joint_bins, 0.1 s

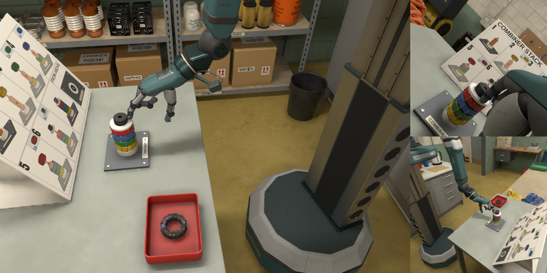R joints 3 77 95 -47 0, 656 -17 98, 31 -2 -95, 95 -5 31, 54, tips 15 -1 124, 12 94 125, 6 44 74. Torso joints 966. Camera 745 595 614, -26 -67 -69, -93 36 0

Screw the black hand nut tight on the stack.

126 124 129 133 121 129 128 128 128 128 128 128 128 128 128 128
